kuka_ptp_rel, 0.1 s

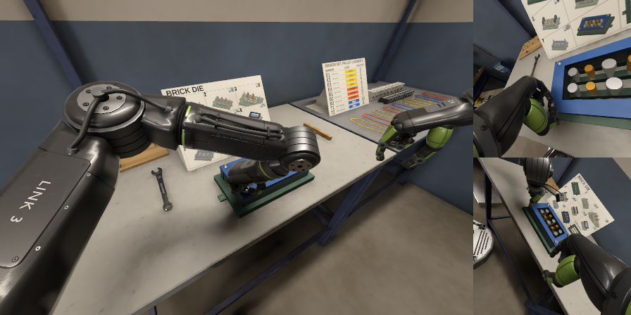R joints 100 77 -67 96 119 -92 -32, 401 -357 201, 0 0 -100, 50 87 0, 19, tips 15 23 124, 15 71 126, 7 43 74, -10 40 66, -21 40 60. L joints 111 -4 -102 92 93 -110 150, 416 -27 71, 1 1 -100, -51 -86 -1, 5, tips 17 -32 106, 18 -60 108, 7 -45 63, -10 -43 56, -22 -42 51. Torso joints 307. Base. Camera 108 -3 438, 78 0 -62, 0 -100 0

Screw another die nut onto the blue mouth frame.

R: PTP_REL {A1 -0.07, A2 0.05, A3 -0.04, A4 0.05, A5 -0.01, A6 0.09, A7 -0.05}
R: GRIP(19.2)
L: PTP_REL {A1 0.14, A2 1.24, A3 0.16, A4 2.86, A5 -2.64, A6 1.78, A7 -3.84}
L: GRIP(0.0)
